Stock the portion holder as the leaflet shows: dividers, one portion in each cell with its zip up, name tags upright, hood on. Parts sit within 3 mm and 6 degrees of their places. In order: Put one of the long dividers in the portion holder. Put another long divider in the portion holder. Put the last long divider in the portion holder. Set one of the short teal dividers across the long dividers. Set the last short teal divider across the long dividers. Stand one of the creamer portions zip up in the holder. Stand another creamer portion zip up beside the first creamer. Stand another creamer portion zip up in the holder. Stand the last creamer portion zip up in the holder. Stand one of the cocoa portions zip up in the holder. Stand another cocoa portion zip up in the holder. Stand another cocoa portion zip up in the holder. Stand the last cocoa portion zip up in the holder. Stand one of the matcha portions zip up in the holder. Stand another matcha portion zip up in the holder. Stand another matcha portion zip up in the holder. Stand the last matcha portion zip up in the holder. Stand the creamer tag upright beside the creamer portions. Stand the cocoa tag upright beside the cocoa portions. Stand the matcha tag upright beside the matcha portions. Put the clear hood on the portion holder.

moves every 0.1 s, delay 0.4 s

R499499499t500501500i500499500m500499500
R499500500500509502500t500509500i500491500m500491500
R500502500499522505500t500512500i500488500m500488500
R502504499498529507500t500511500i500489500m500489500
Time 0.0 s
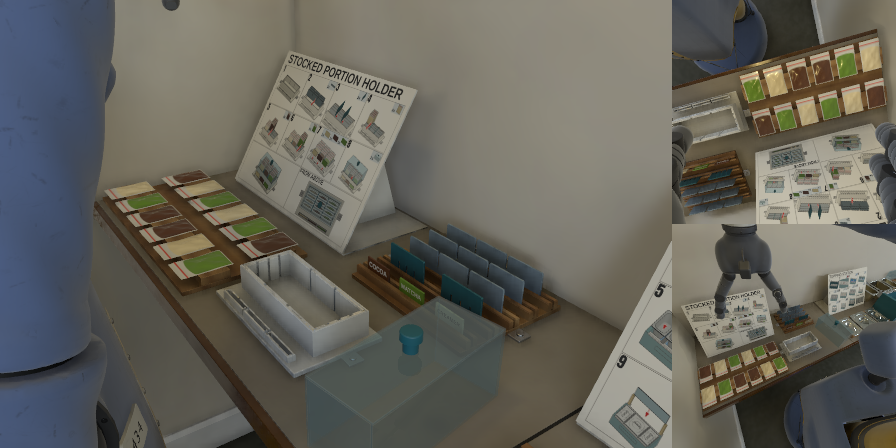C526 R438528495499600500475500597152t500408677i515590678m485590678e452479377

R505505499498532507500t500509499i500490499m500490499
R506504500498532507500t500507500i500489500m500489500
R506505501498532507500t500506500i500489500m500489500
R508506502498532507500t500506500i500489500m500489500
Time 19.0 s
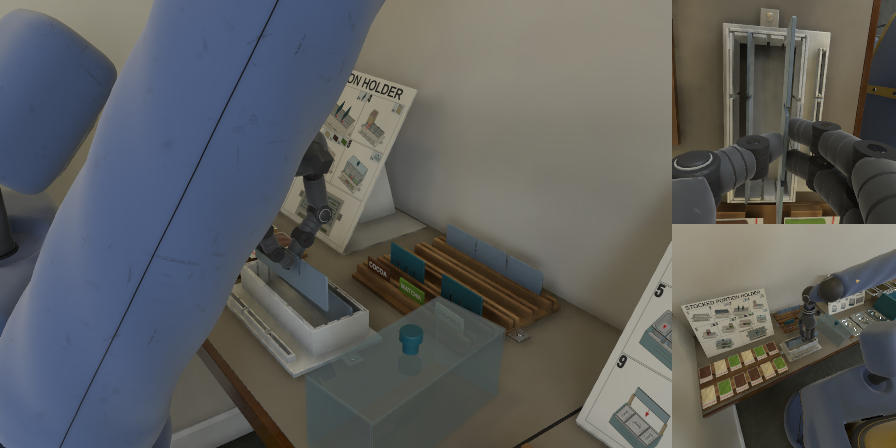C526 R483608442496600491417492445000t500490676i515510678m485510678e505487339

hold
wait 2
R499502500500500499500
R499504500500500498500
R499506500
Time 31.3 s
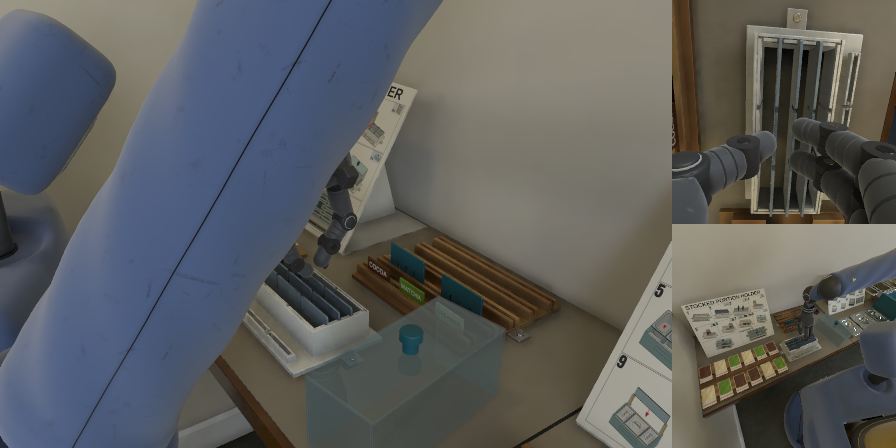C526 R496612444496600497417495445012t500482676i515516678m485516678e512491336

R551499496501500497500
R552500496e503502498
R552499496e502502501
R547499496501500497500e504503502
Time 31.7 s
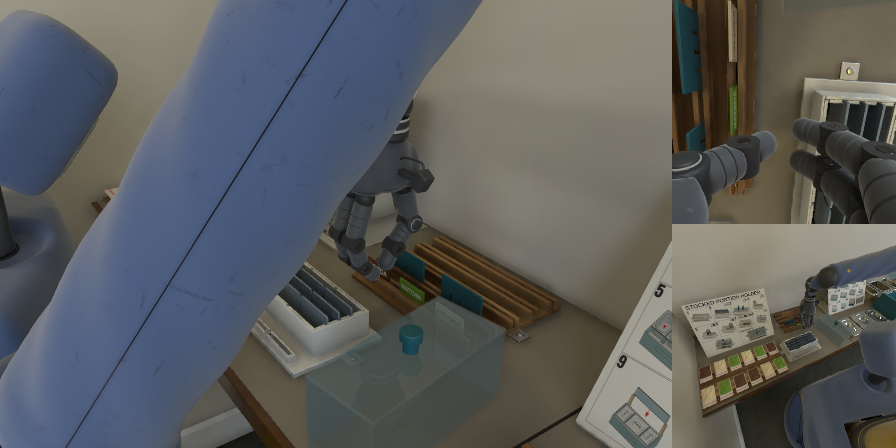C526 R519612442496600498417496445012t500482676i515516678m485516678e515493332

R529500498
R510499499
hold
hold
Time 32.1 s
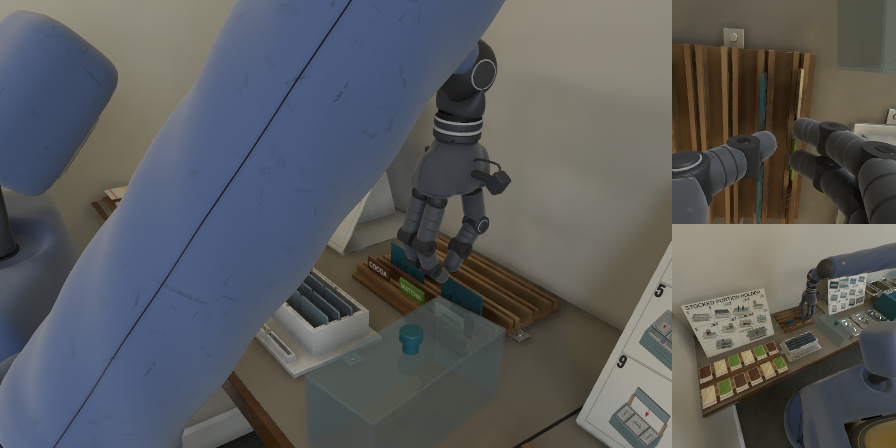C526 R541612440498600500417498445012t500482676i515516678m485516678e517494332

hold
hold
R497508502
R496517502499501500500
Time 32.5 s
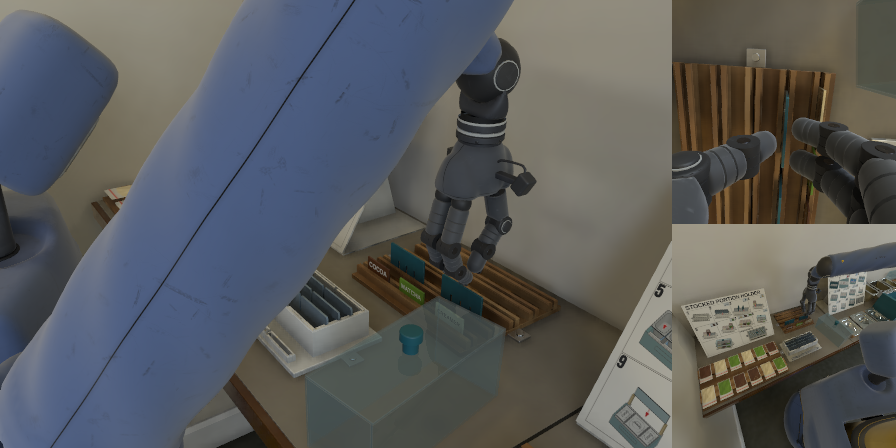C526 R544612440500600500417500445012t500482676i515516678m485516678e517494332

R497518502
R498514501t500504500i500496500m500496500
R499510500t500505500i500495500m500495500
R499506500t500505500
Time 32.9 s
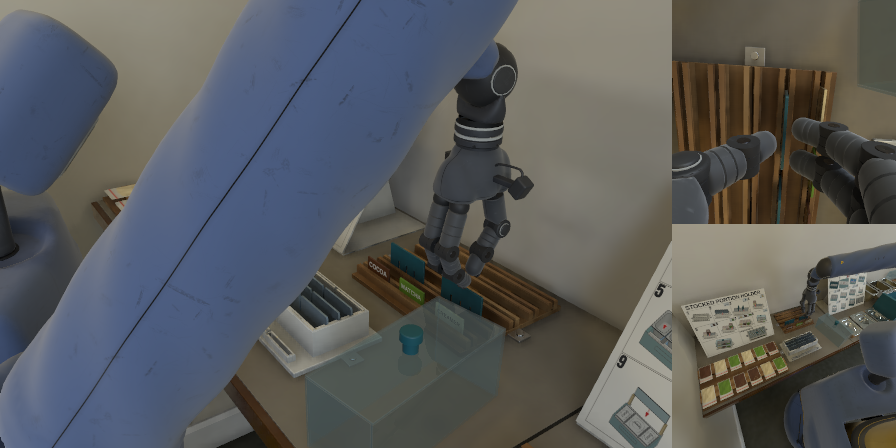C526 R543616440500600499416500445012t500482676i515516678m485516678e519496333

R499502501t500505500i500495500m500495500
R499500501t500505500i500495500m500495500
Rt500501500i500498500m500498500
Rt500505497i500497498m500497498
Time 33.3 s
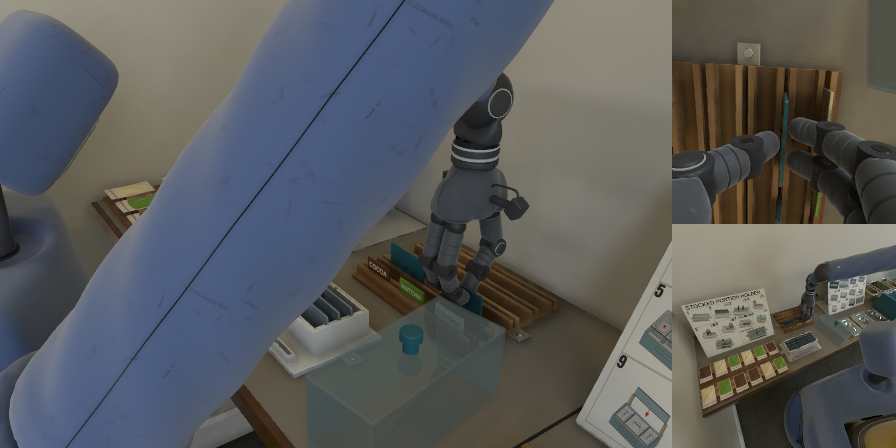C526 R543621440500600499416499446004t500486676i515512678m485512678e522498334

R499498500t500510495i500493496m500493496
R499485501t500514493i500490495m500490495e493494497
R497471501e485489495
R490464501t500513494i500490496m500490496e481486493
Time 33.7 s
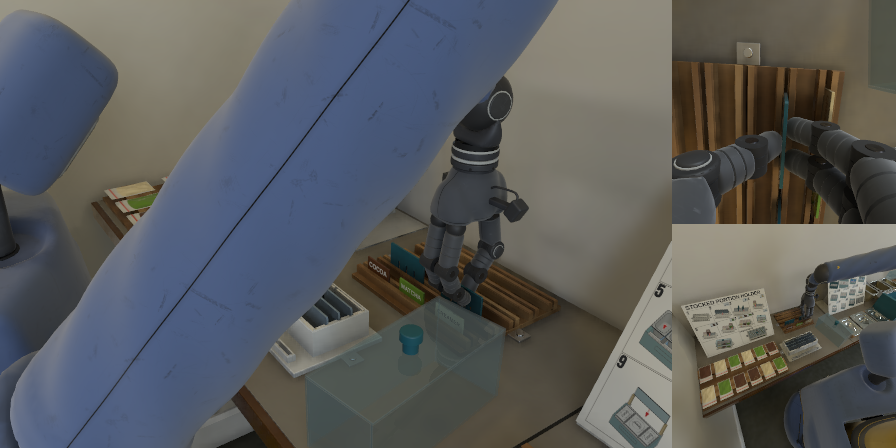C526 R543621440500600499416499445000t500488677i515510678m485510678e522498334

R482466500500502500500e483488492
R474476500500512501500e492494491
R469488499500522501500
R468495499499528502500
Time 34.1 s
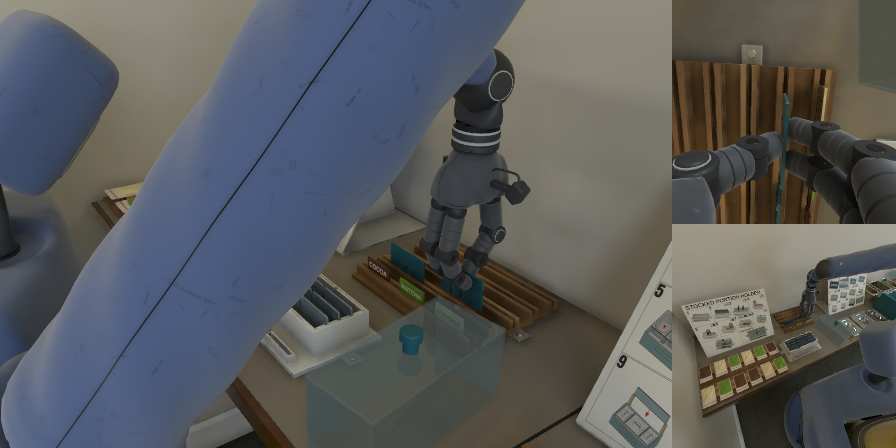C526 R542611440500600500416500445000t500489676i515510677m485510677e516494332

R467498500499531502500
R467499500500531502500e512508492
R467499499500531502500e511508492
R467499499500531503500e512509493
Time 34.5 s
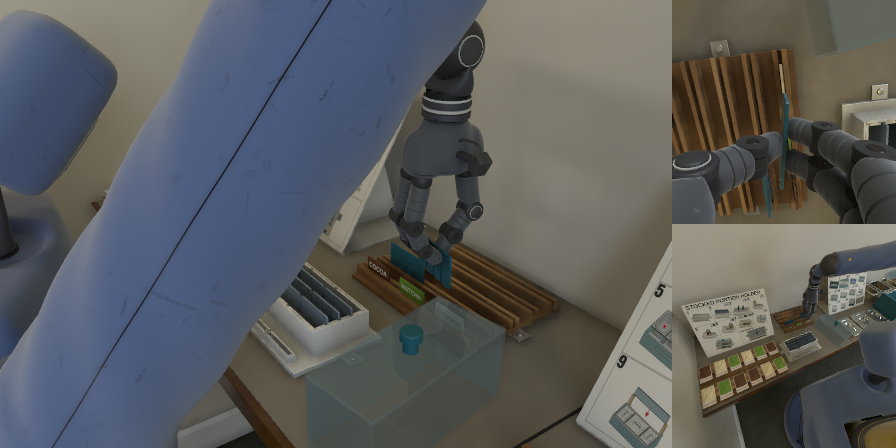C526 R529605439499600500404499471000t500489676i515509677m485510677e515493328

R467499500500531503500
R468499500500531502500
R467499499500531502500
R466499499500531503500e509507497
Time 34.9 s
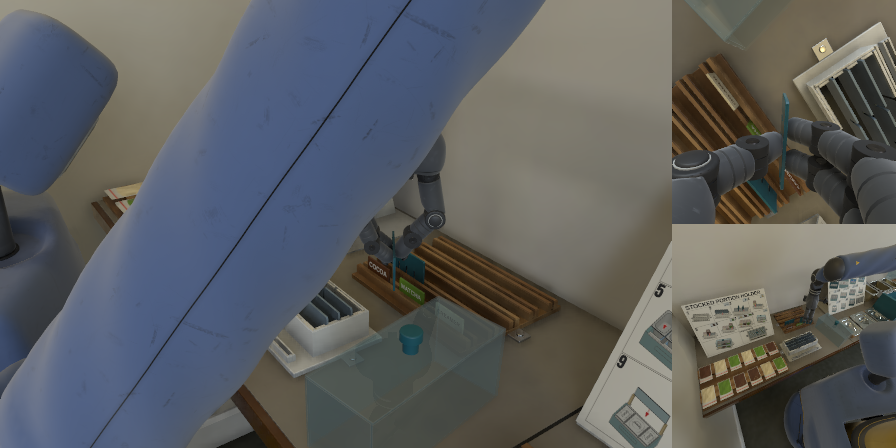C526 R515605439497600502402497518000t500489676i515509677m485510677e519496325

R468499499500531503500
R471502500500528502500
R475505500500523502500
R485504500500513502500
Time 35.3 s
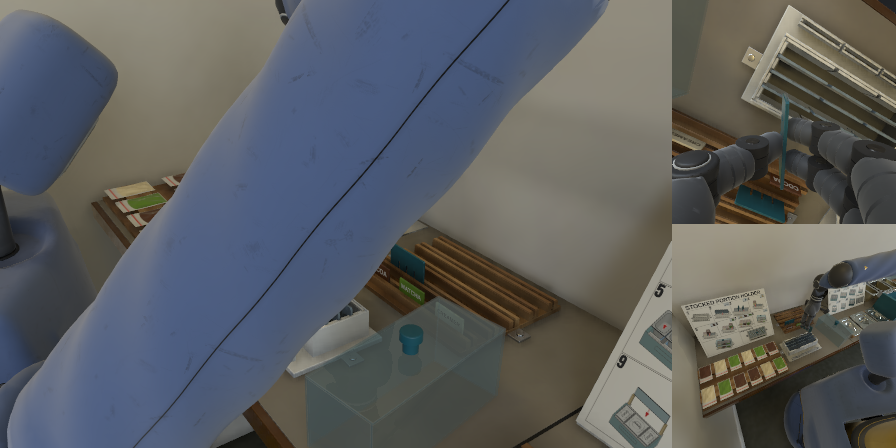C526 R501604438496600505421494561000t500489676i515509677m485510677e523499323

R495500500500504501500
R499499501
hold
R499500501
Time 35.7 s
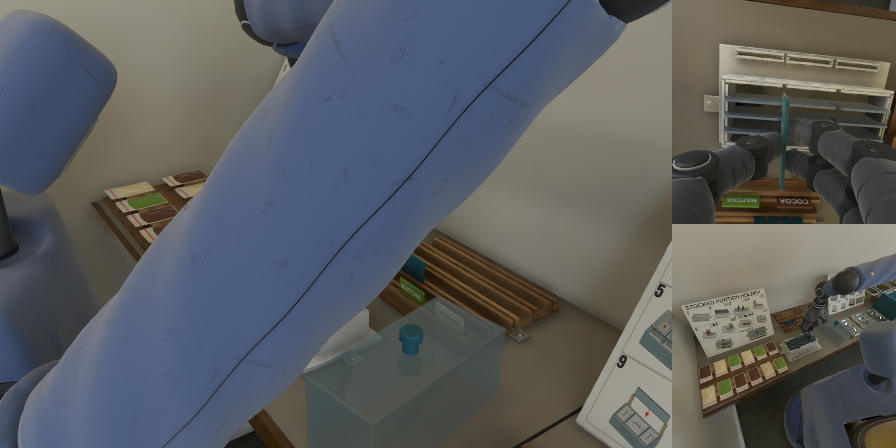C526 R491606438496600506445492583000t500489676i515509677m485510677e526501325

R498503500499500500500
R498506500498500499500
R498508501
R498508501
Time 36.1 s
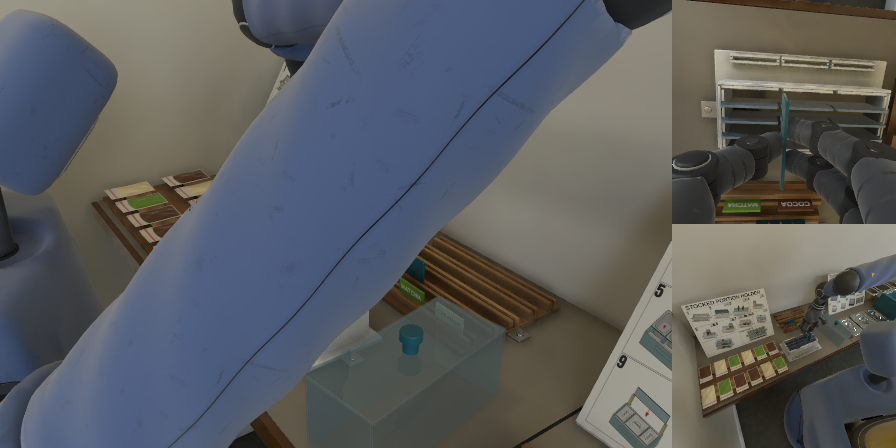C526 R491606438495600506445492583000t500489676i515509677m485510677e527501325

R499508500e502502502
R499508500
R499507500
R499507501
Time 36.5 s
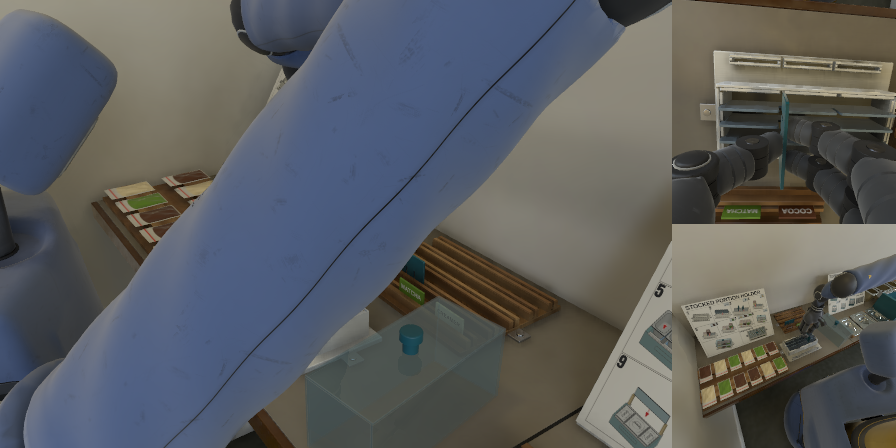C526 R491609438496600505445494584000t500489676i515509677m485510677e527502327

R499508501
R499507501
R499504500
hold
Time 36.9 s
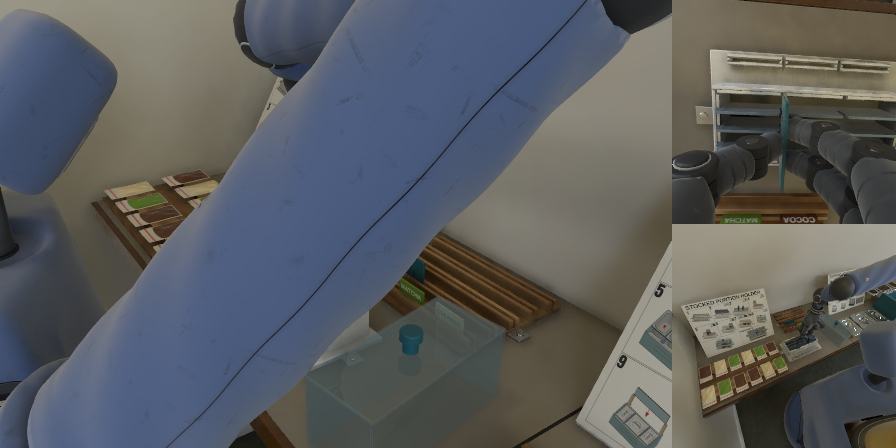C526 R491613438496600505445494584000t500489676i515510677m485510677e528503328

hold
hold
Rt500509496i500492497m500492497
Rt500503499i500497499m500497499
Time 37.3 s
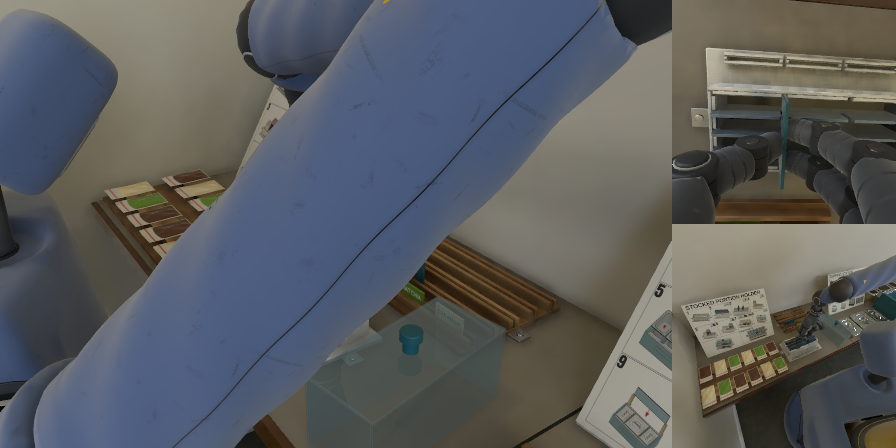C526 R491615437496600505445494584000t500489676i515510677m485510677e530504329

Rt500499500i500501500m500501500
Rt500498500i500502500m500502500
Rt500497500i500503500m500503500
Rt500496500i500504500m500504500
hold
Ri500503500m500503500
Rt500498500i500502500m500502500
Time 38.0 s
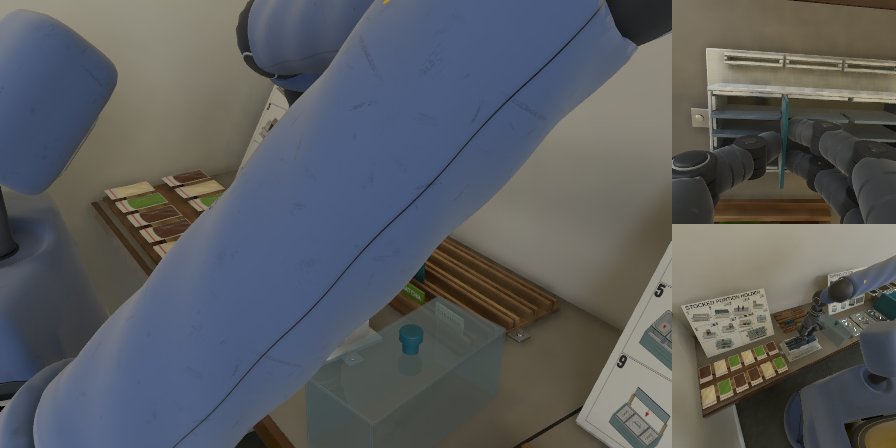C526 R491615437496600505445494584002t500487676i515511678m485511678e530504329

hold
Ri500501500
R499498501
R499496501
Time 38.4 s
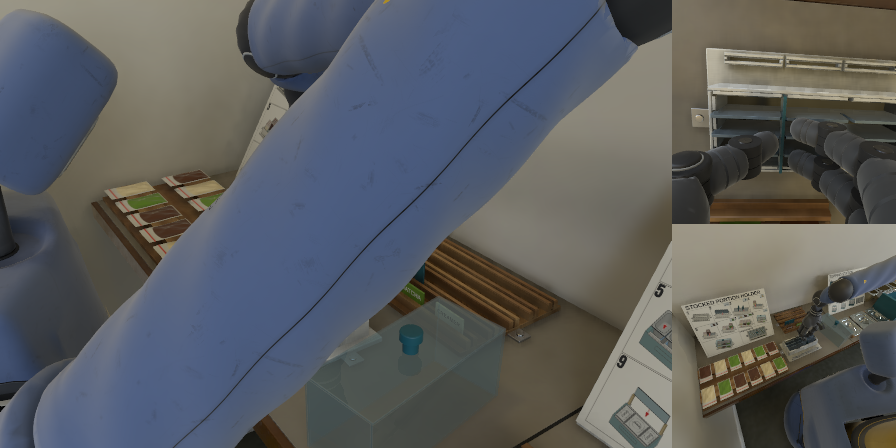C526 R491615438496600505445494584011t500483676i515516678m485516678e530504329

R498492501
R500489502499498499500
R509492508500487499500
R518497515500476499500e494495508
R523500518500471499500e492494512
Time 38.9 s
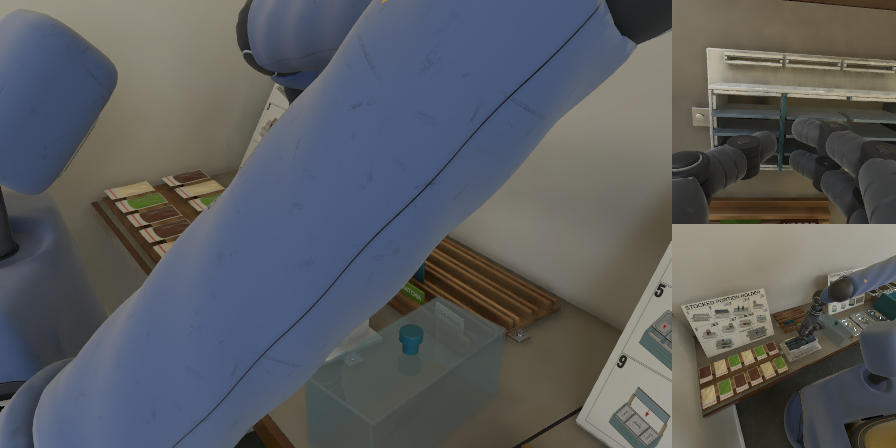C526 R491614438496600505445494584011t500482676i515516678m485516678e529503328

R523499519500470499500e492494514
R523499518500471498500
R523499518500471498500
R522500518501471498500
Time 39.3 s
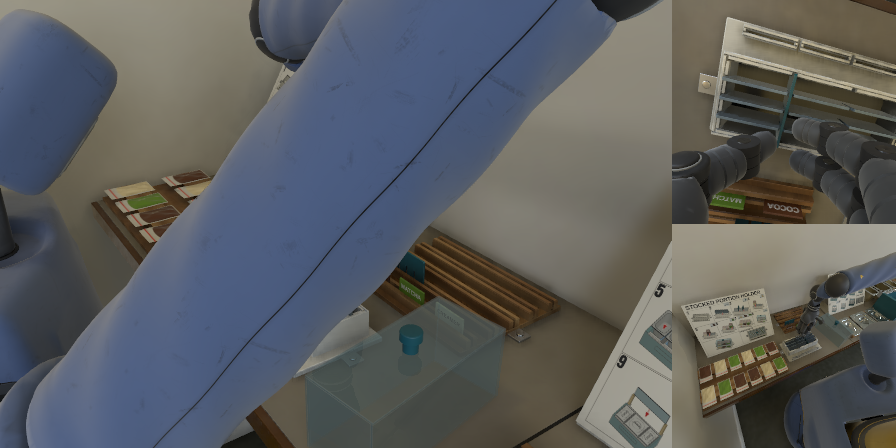C526 R498612443496600503423495564011t500482676i515516678m485516678e526501332

R522500518501470498500e489494516
R523499518500470498500e486492518
R522499519500471498500e487493519
R522500519501471498500e489494519
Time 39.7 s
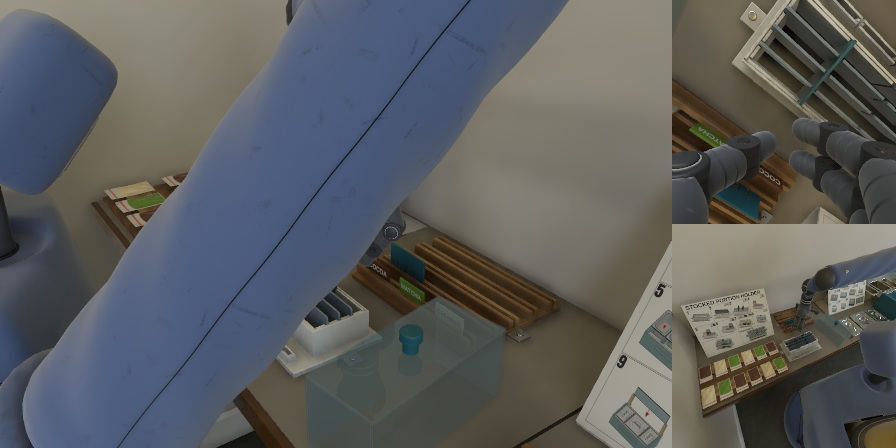C526 R508612451496600501403496524011t500482676i515516678m485516678e523499339

R523500518501470498500e488495519
R523499518501470498500e487495519
R520499517500473498500
R512499511500483499500
